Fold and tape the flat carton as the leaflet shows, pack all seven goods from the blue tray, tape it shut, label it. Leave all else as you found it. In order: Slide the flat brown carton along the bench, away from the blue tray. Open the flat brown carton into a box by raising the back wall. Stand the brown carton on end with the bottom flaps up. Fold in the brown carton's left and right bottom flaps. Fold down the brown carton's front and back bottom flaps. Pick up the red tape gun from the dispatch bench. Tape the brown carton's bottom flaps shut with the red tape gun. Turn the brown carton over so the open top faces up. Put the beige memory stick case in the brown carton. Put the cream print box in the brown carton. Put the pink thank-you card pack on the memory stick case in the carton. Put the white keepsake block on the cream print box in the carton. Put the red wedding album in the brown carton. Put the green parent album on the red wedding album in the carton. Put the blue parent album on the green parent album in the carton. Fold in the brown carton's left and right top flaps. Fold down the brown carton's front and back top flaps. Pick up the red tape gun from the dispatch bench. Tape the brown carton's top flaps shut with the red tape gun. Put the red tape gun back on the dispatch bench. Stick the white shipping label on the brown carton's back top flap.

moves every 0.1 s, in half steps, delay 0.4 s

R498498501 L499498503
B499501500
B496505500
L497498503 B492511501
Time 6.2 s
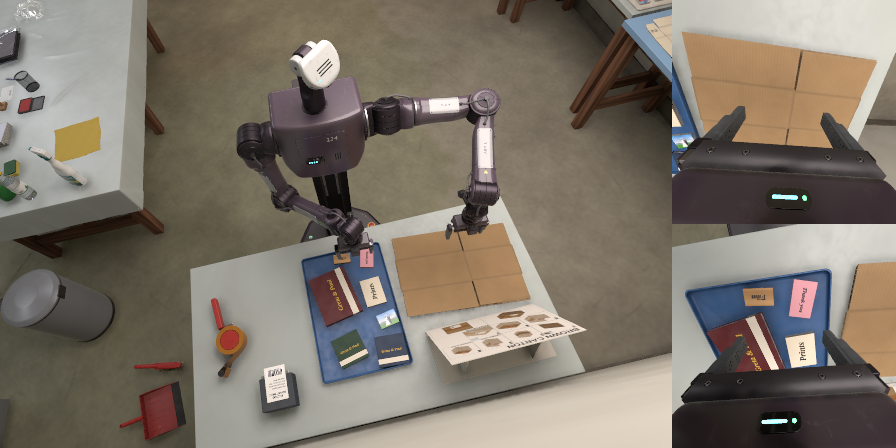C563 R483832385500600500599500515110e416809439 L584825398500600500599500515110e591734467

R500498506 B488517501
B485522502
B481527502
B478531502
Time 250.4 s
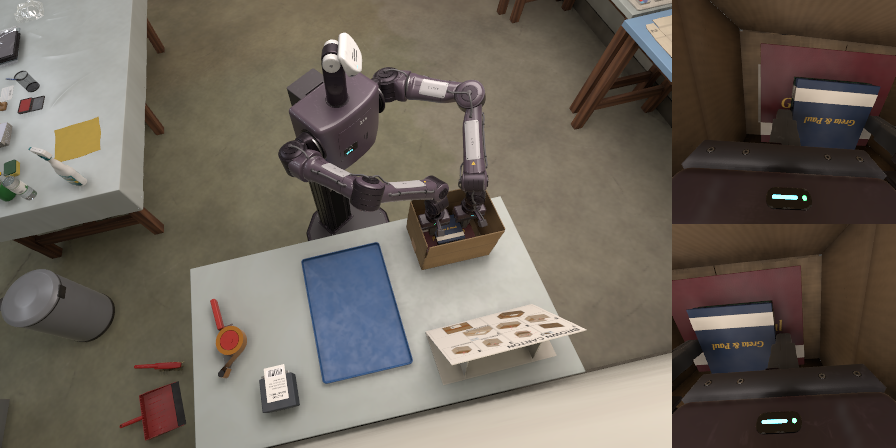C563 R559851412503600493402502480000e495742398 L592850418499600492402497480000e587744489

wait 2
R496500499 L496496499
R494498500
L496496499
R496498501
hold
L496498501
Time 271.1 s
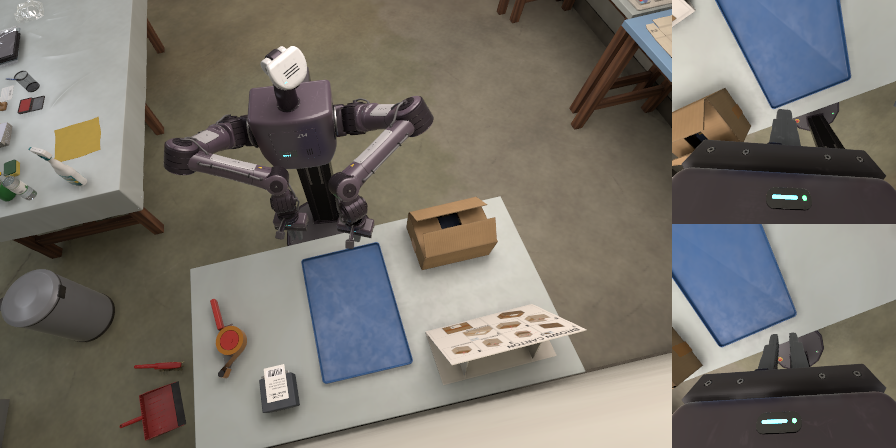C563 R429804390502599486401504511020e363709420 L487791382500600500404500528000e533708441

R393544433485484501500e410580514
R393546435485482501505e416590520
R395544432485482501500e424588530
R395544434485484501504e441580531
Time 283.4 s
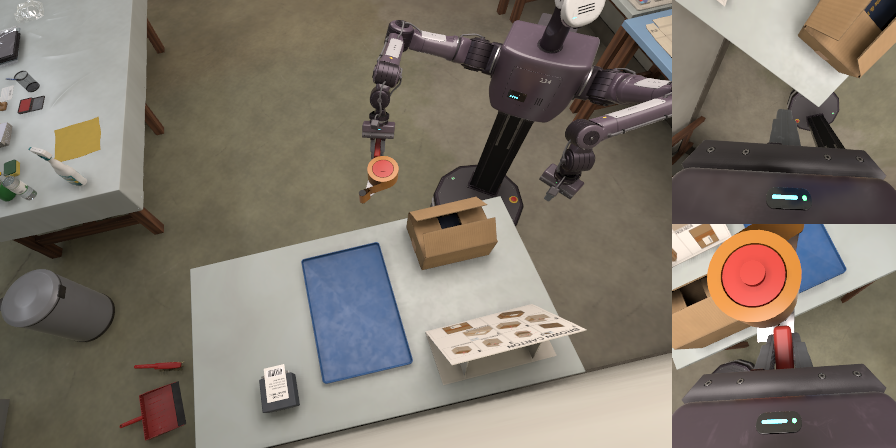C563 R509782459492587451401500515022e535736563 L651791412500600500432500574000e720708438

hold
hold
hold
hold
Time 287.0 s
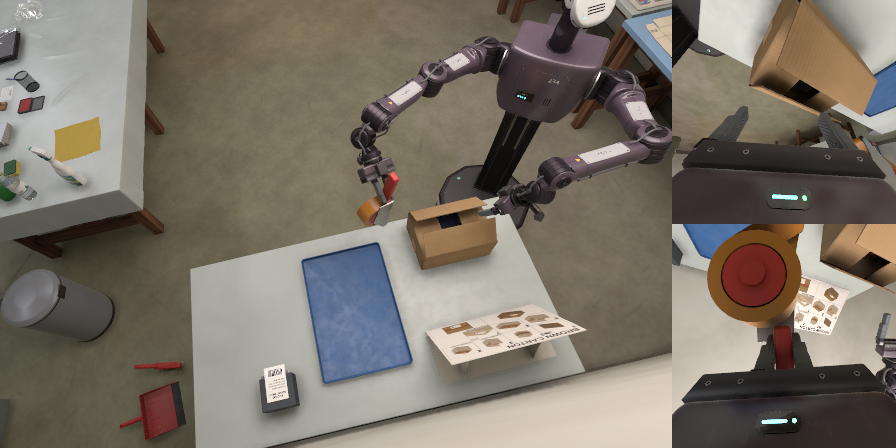C563 R514766403532555423586518548022e557736505 L603801415460586532429493430102e703736423

R506494500e504504494
Re504504492
hold
R511496507500502500500
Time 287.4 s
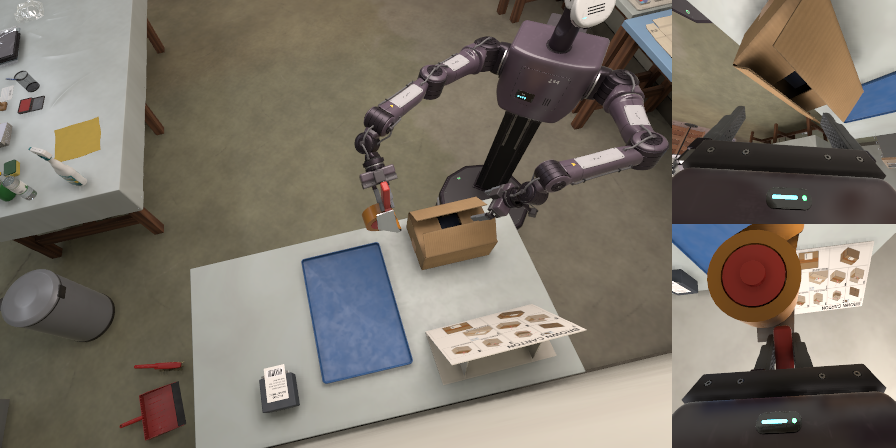C563 R513764394524550417597492523022e557738504 L596803415452583529447499415110e701742422

hold
R509498508
L506500498
hold
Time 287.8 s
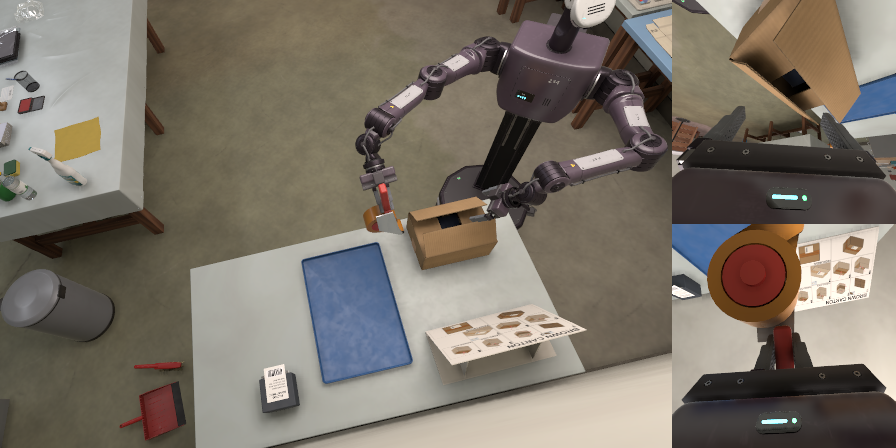C563 R513763393523549416597490521022e557738504 L595803415451582529449500414110e701742422

L506498500
hold
L505498502
R509496508500500500500 B500499500
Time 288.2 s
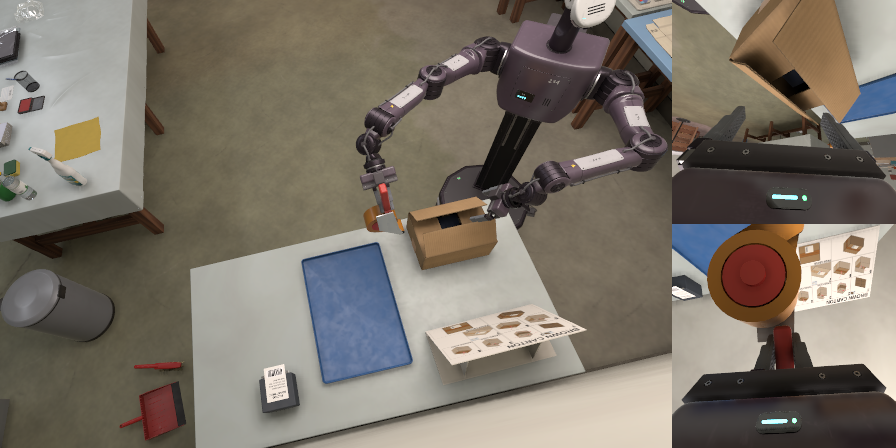C563 R513763393523549416597489520022e557738504 L595803414451582529449500414110e701742422

B504493504
R508496506501500502500 B511482510
B516474514
B515475513
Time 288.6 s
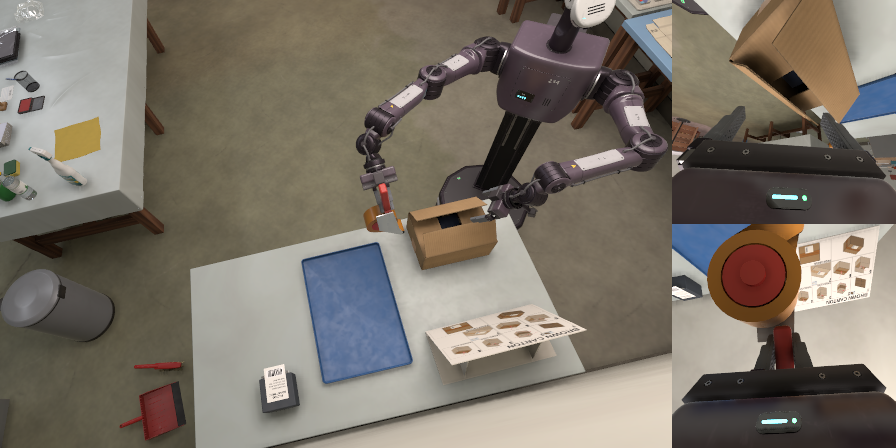C563 R513763393523549416597489520022e557738504 L595803414451582529449500414110e702742422

B509485507
hold
hold
hold
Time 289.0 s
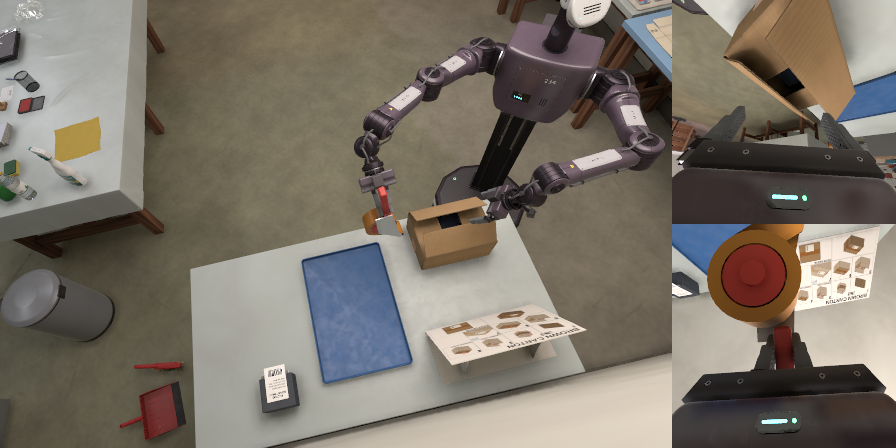C563 R511762388525550417597490523022e551737500 L592803412449582528452500412110e697742422

R518496511
R499510511
hold
R498502505
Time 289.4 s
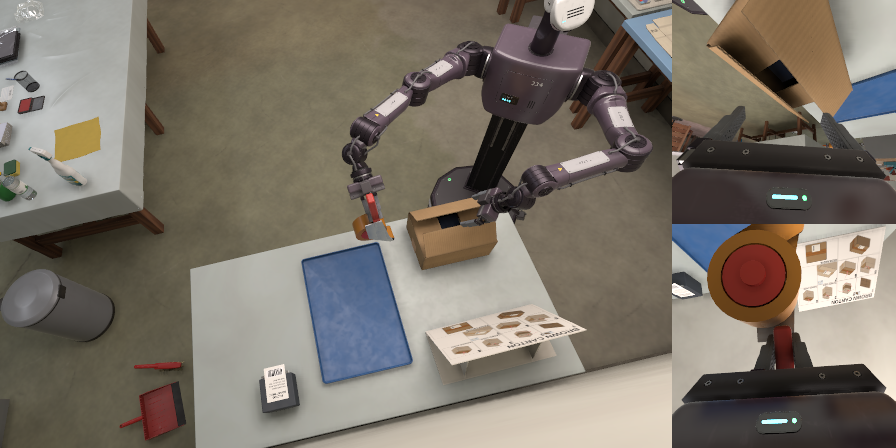C563 R505763386526550417596489524022e546737499 L587803411450582527452500412110e695742422

hold
hold
R527502516500502500500e477514520 L520496508
R532508527e452530550 L524500515500504500500
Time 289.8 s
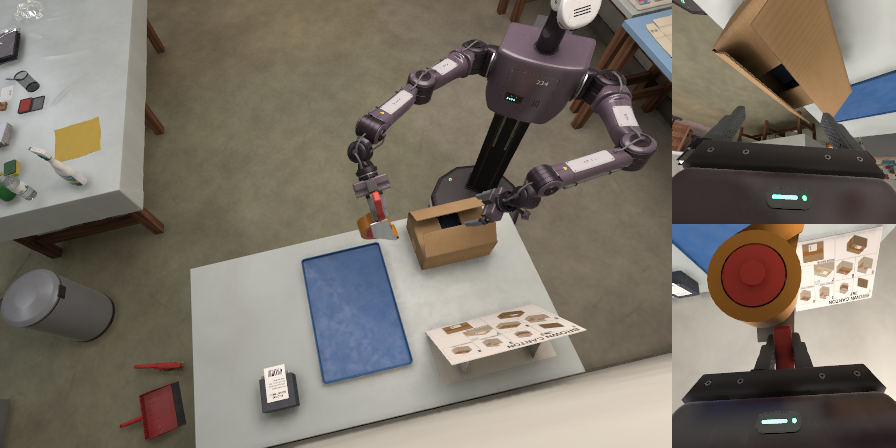C563 R507764386526550417597489524022e546738499 L588804410450582527453500412110e694742422

R529500535500504500500e449542560 L523502518
R527496535498504501500 L523500518500504500500
R526508527497502499500 L524512515501504502500
R523538518500502494500 L522538509
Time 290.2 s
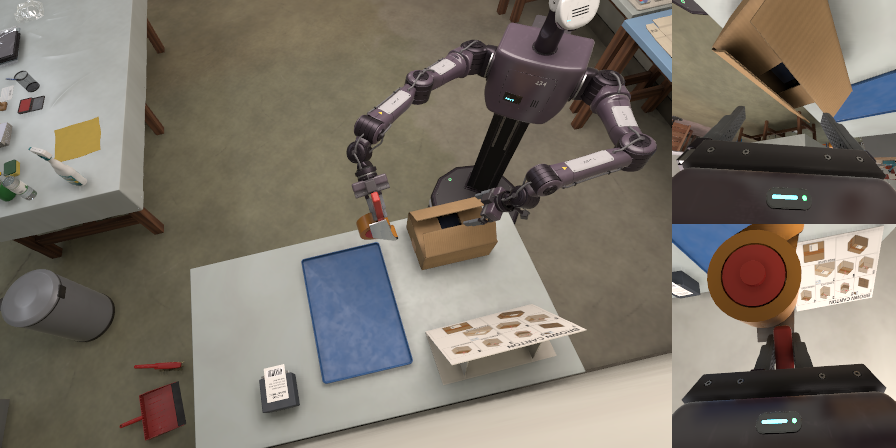C563 R508764387525550417597489523022e544738501 L589803411449582527453500412110e695743422

R513562508502500489500 L516560503
R503576501502500487500 L506568500
R498574501502500489500 L501566502
R499572504502500489500 L501558504
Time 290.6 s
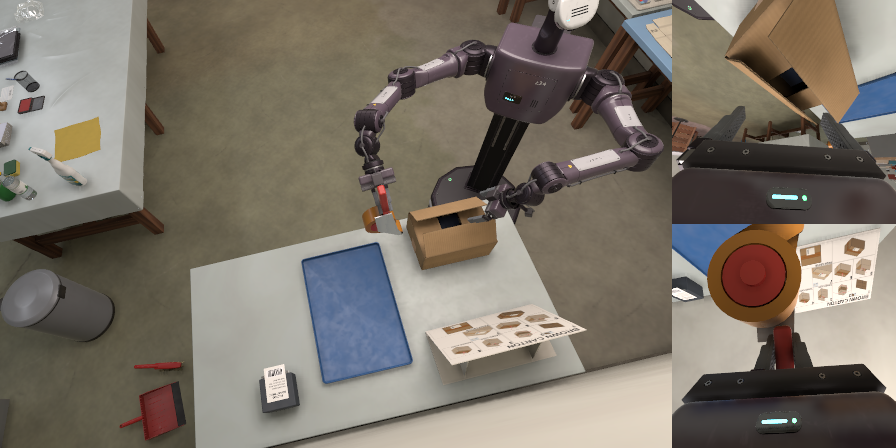C563 R512766393523550416597489520022e534748516 L594805414450582529450500414110e700744422

R502562506502500489500 L506552504
R504564505502500489500 L508552504
R507562502502500489500 L506548500
R509560501503500490500 L504540499e483512499
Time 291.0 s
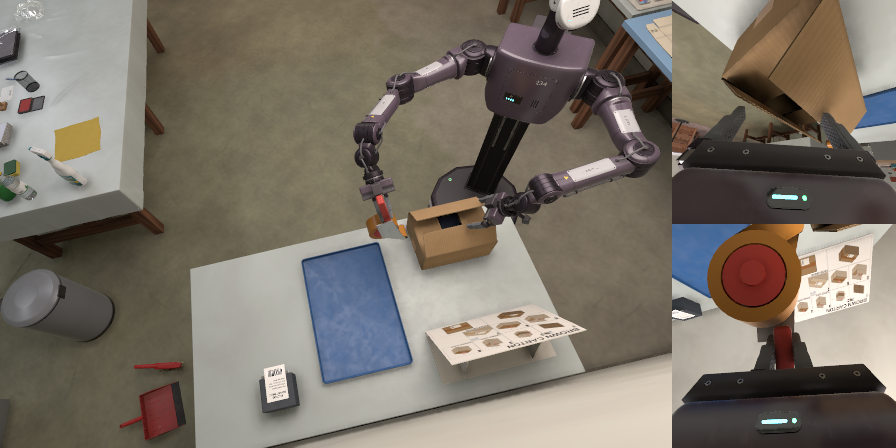C563 R513782393527549417596480519022e533756517 L595819414450582529450500414110e701751421

R509554501503500490500 L506534498499500498500
R508554506502500489500 L506528500
R508542506501500491500 L504524501
R508518504 L505516502
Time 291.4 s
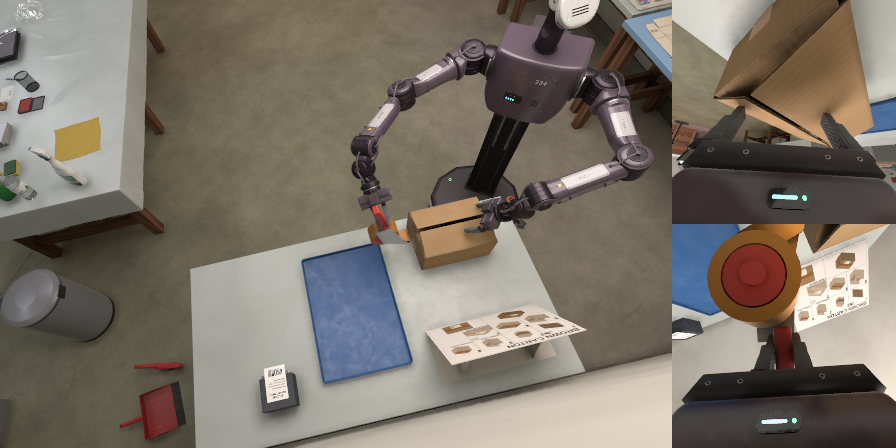C563 R512797394532548418594470519022e535762514 L595829415449581529449499414110e700756421

hold
hold
hold
hold
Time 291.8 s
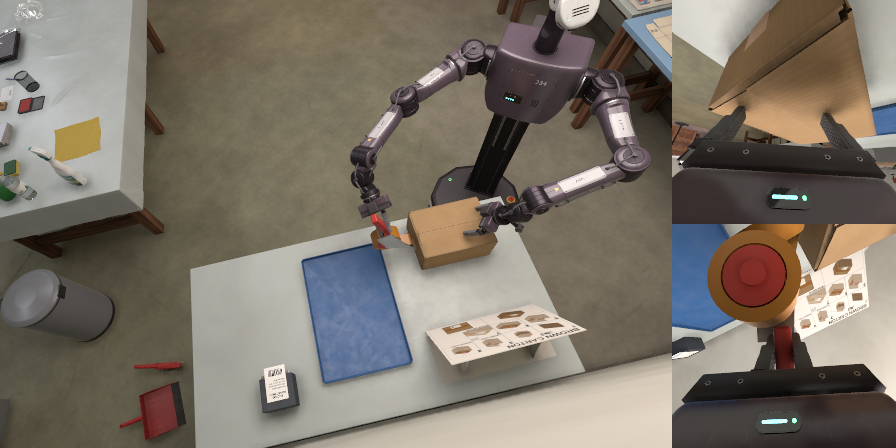C563 R513809394536546419591463519022e537766510 L595834415450581529449499414109e699758421

hold
R506498504
hold
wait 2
R519498506
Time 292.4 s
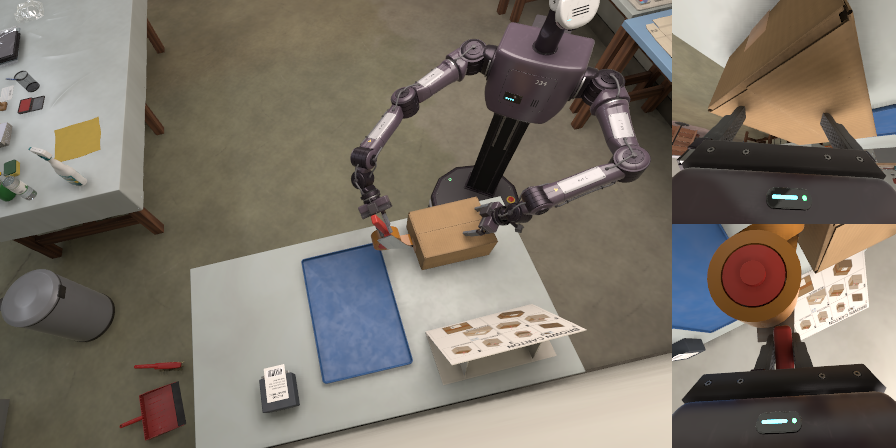C563 R513809394536546419591463519022e537766510 L595834415450581529449499414109e699758421

R532498508
R537498510
R535496509
R528498507
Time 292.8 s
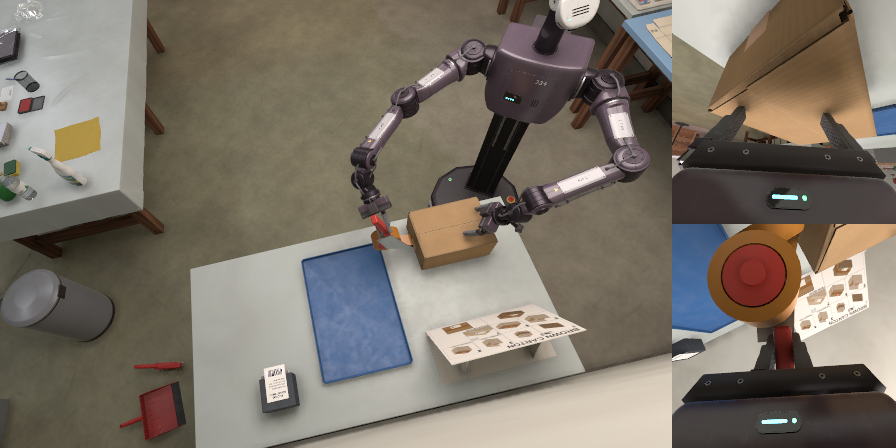C563 R513810394535546419591463519022e537766510 L595834415450581529449499414109e699758421

hold
hold
hold
R516480503
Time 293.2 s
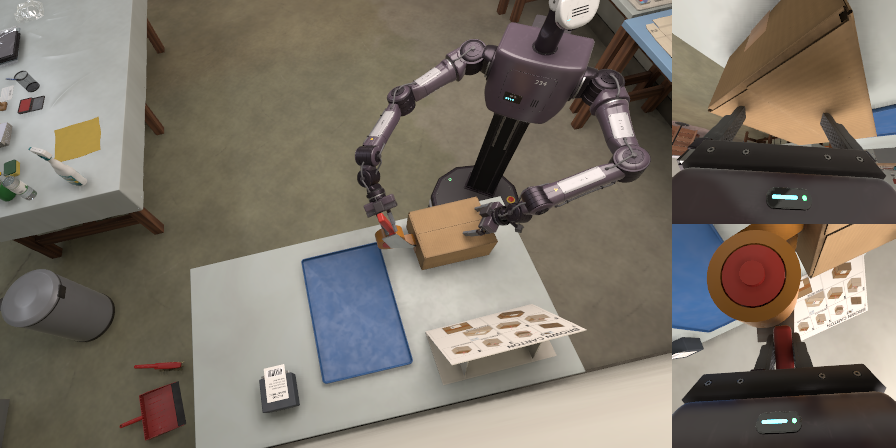C563 R518810395534547418592466518022e535771518 L595834415450581529449499414109e699758421

R518462504
R518452504500500494500e495480498
R518452502501498496500
R513454502500498500500
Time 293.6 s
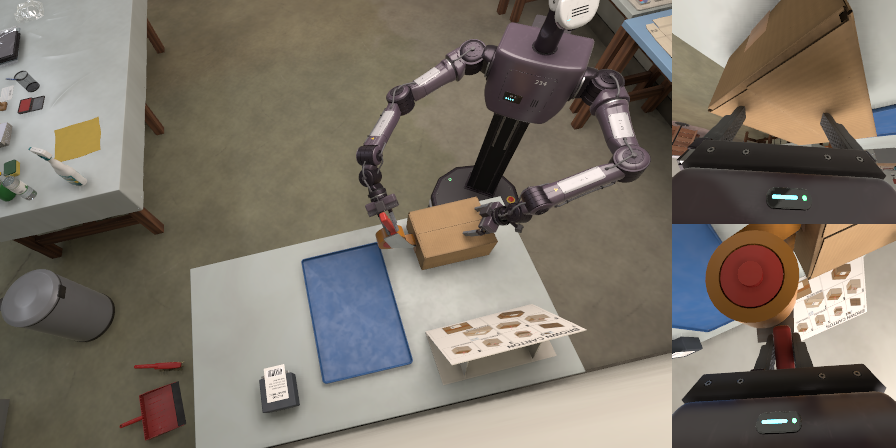C563 R519810395533547418592466519023e534772519 L595834415450581529449499414109e699758421

R511456502499500504500
R516460505498500507500
R525462506497498510500
R534468507497500510500
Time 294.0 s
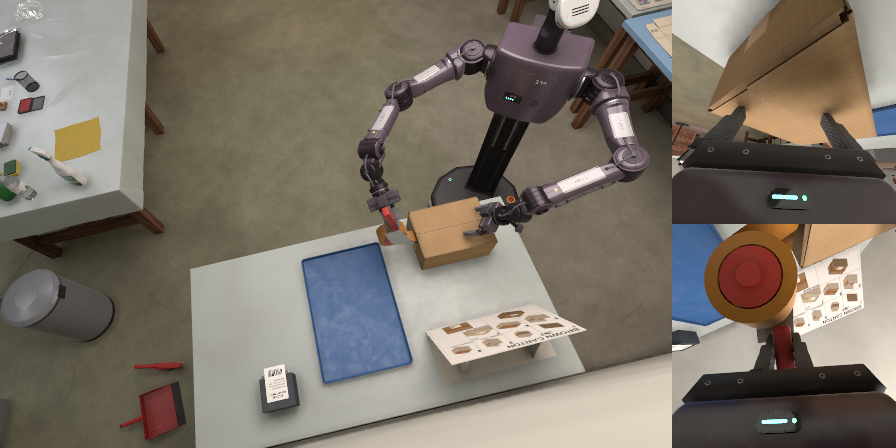C563 R520800396533547418593468519023e533769521 L595834415450581529449499414109e699757421

R541476509497500510500
R550492510498498511500
R552504510498500511500
R553508512498500513500
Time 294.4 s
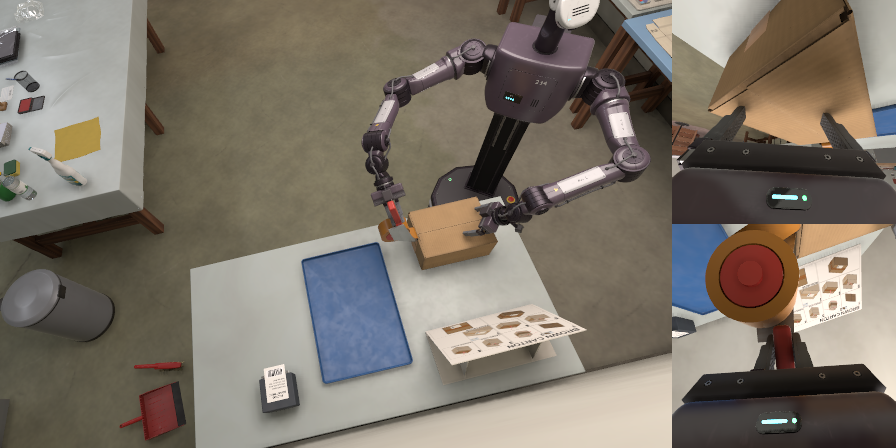C563 R524793396529548417595476519022e531767524 L595834415450581529449499414109e699757421

R554508511499500515500
R554508511499500517500
R555510513498500518500
R555512513498500518500
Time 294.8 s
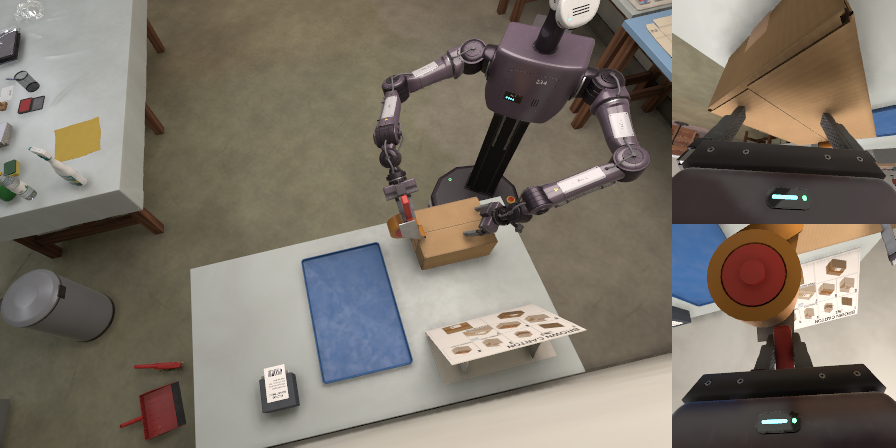C563 R534790398525548416597484520022e530768529 L595834415450581529449500414110e699757421

R555512513499500517500e499500503
R557514512499498517500
R556514510499498517500
R556516510499500517500
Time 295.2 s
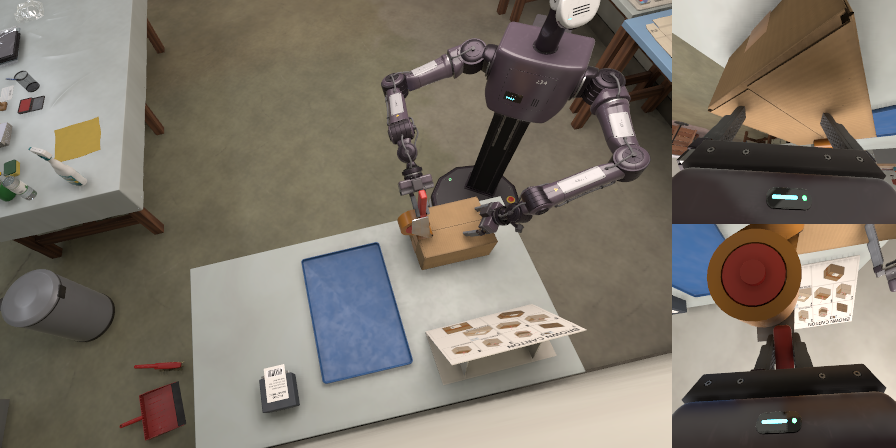C563 R545788401519549415598496520022e529770533 L595834415450581529449500414110e699758421

R557516512499500515500
R557516512500500513500
R557514512500500513500
R557514512500498513500
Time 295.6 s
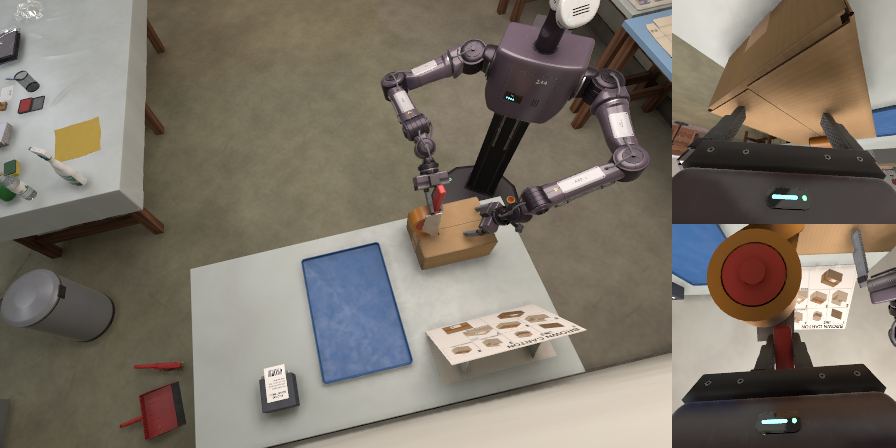C563 R557787403513549414598508520022e529769534 L595834415450581529449500414110e699758421

R553512512500498513500 L504504501
R534512507 L504488488
R513510502503500501500 L503472472
L498472439
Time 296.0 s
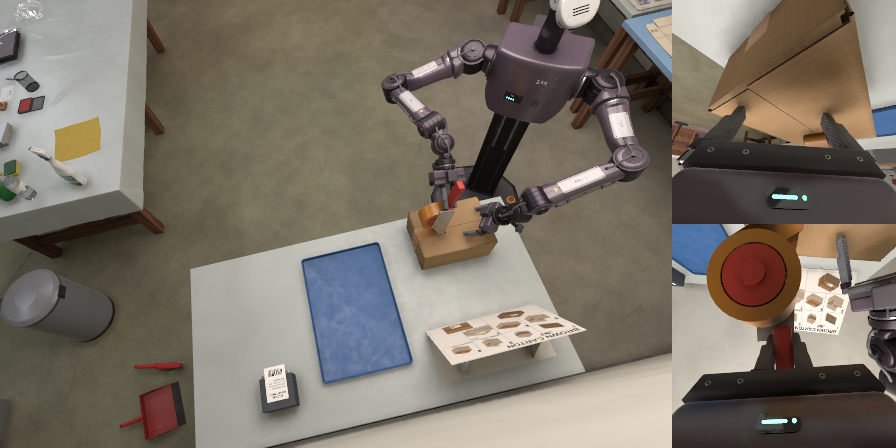C563 R569787405507548412596520519022e530770532 L595834415450581529449500414110e699758421

R501510502 L498488414
L496500406
L497506417
L499520448
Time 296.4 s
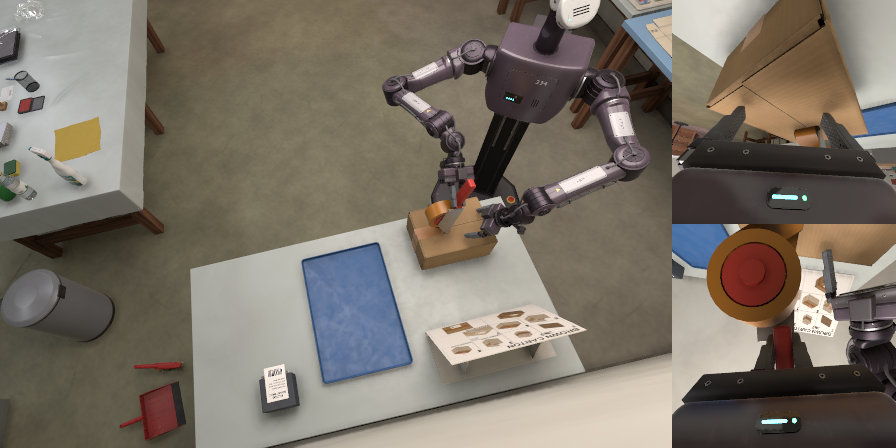C563 R574787406505547412595525519022e530771530 L595831410450582529449500414110e698756421

L500532477
L502526495
hold
hold
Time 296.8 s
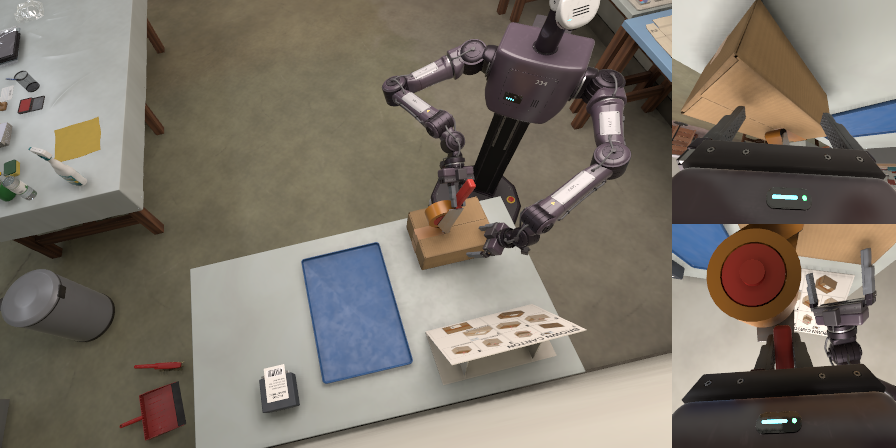C563 R574787406505547412595525519022e530771530 L594832391450582529449500414110e685754423

L504512499
R504510501
R529512505500500506500
R559514512500500513500e509504471
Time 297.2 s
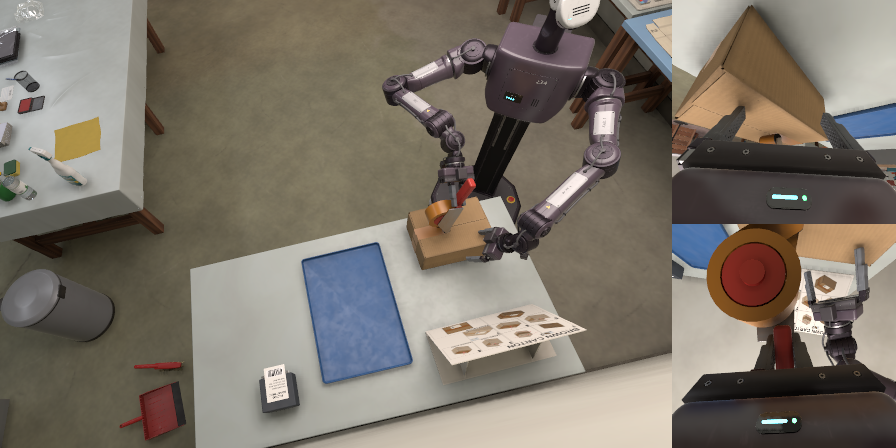C563 R574787407505547412595525519022e530771530 L594834389450581530449501414110e680756425

R574516513499500515500e512504462
R576516512498500513500
R575518515500500513500
R575518515500500513500
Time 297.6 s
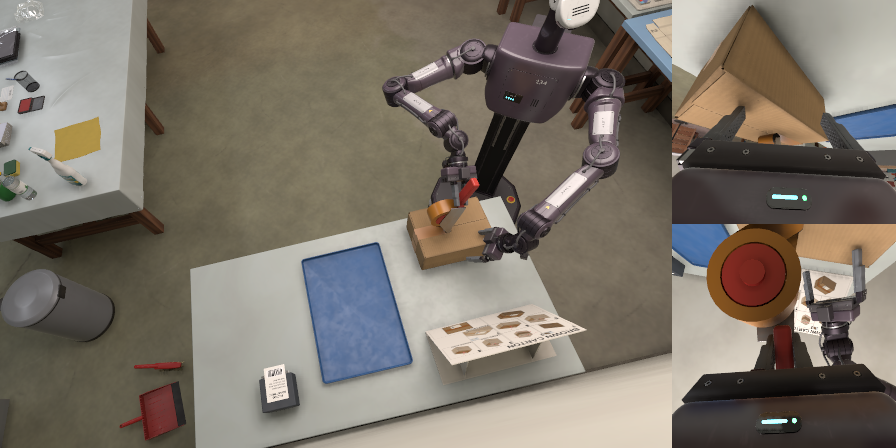C563 R578787408503547412594529519022e531771529 L594835389450581531449501414110e679756425

R574516513499498511500
R574516513499498511500
R575518515499500511500
R575520515500500513500e553524440
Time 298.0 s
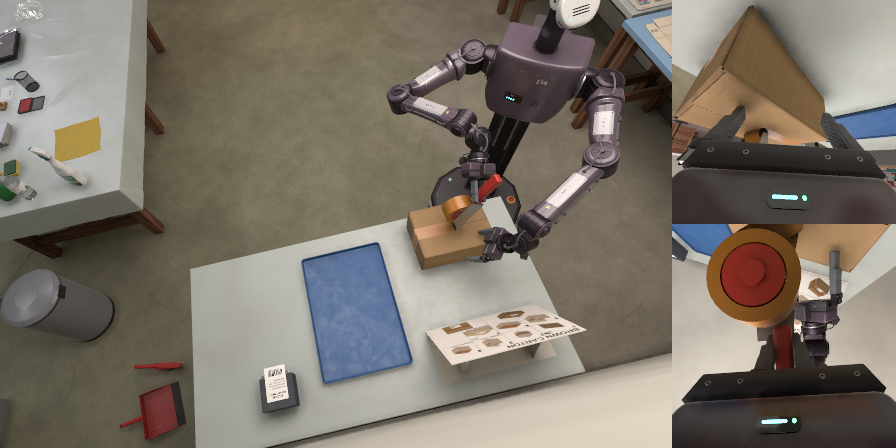C563 R594789411496545411589542517022e534772520 L594835389450581531449501414110e679757425

R575520515500500513500
R575520515501500510500
R575520515501500510500
R575520515499500511500e568552477
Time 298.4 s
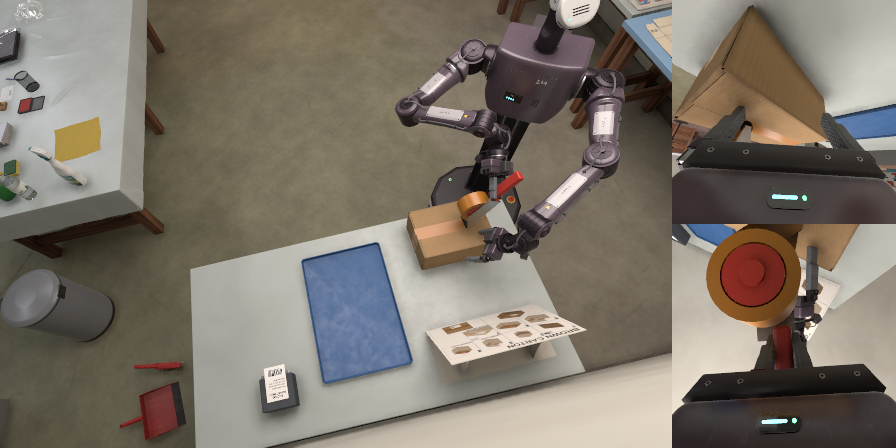C563 R610790414491541409583553516022e542776507 L594835389450581531449501414110e679757425

R575518515499500509500
R573518515501498510500
R570518514501498515500
R567520515498500520500
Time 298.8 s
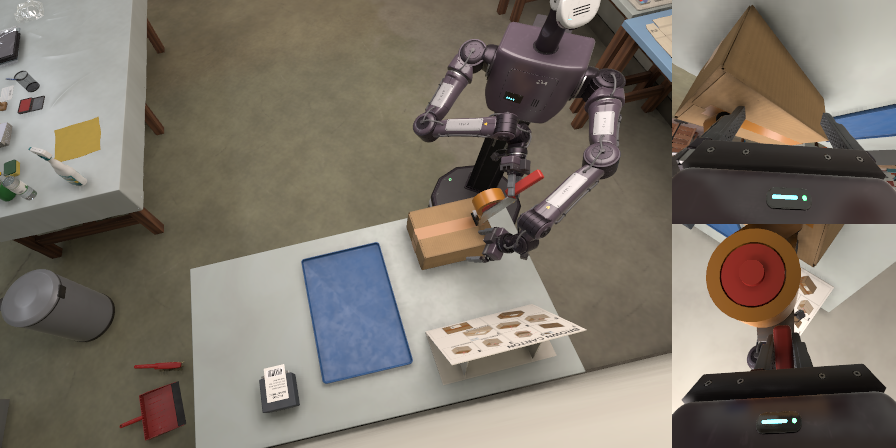C563 R625793417486538408575564515022e559788496 L594835389450581531449502414110e679757425

R560530513495500523500
R551536512495500527500
R539540510495500527500
R526544508496498525500
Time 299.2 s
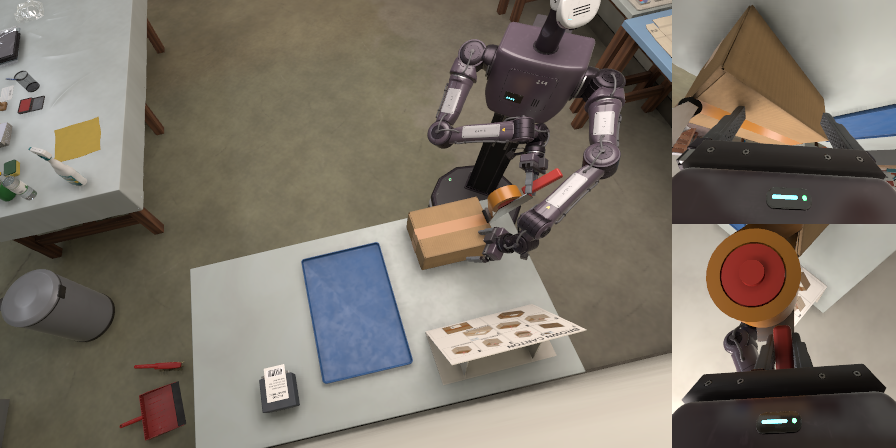C563 R641797420482534408567573514022e572794491 L594835389450581531449502414110e679757425

R510540503496498520500
R496534501497500516500
R494534502
R496538501499500504500e509494495
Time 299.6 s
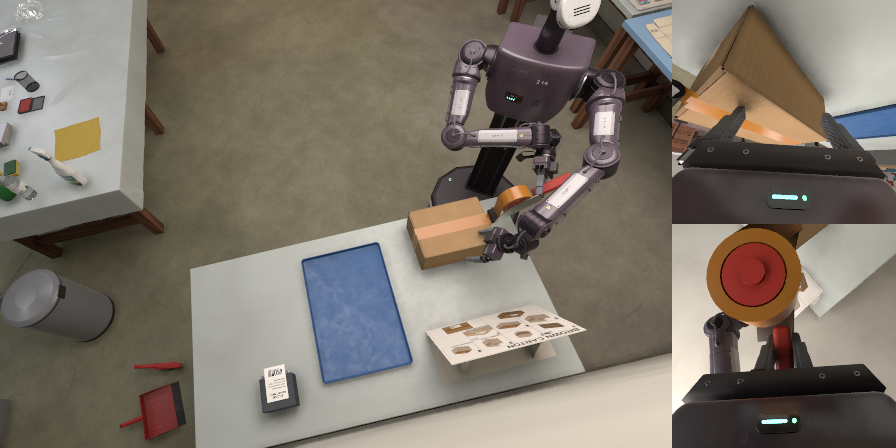C563 R651805422476527407553584511022e583792486 L594835389450581531449502414110e679757425

R496540501e511494494
R496538501
R496522501
L504508499
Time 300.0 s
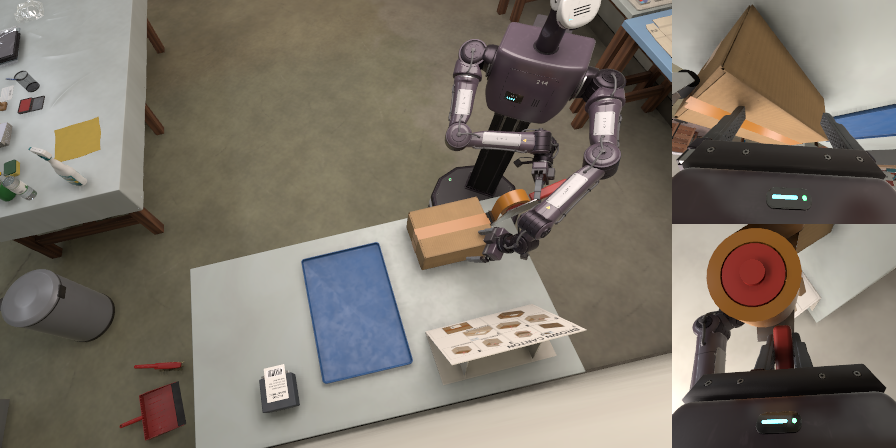C563 R651814422474523406546588509022e585789483 L594835389450581531449502414110e679757425

R505490502499500503500 L505488496
R514482504499500498500 L506464492
R522480507500500494500 L502444495
R521478512500500494500 L502440499
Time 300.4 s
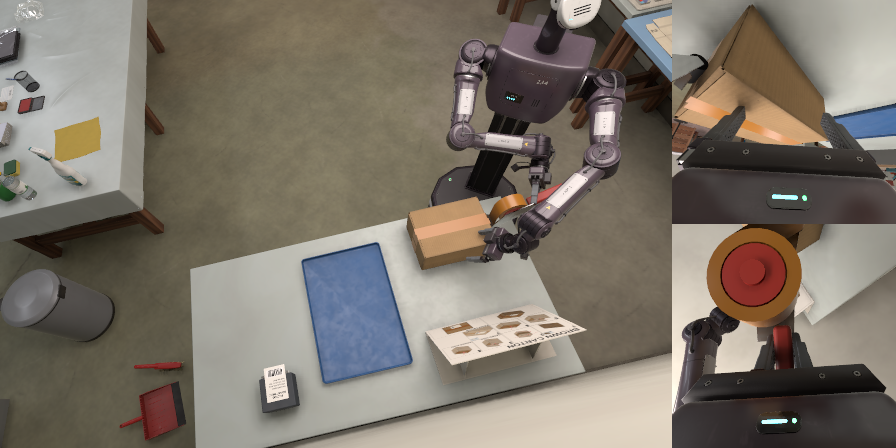C563 R651821422475524406546588510022e587788482 L594835389450581531449501414110e679757425

R517470511500500494500 L506440500
R513460508502500493500 L511444501
R506436504502500489500 L523446500
R499412503503500484500 L534446501
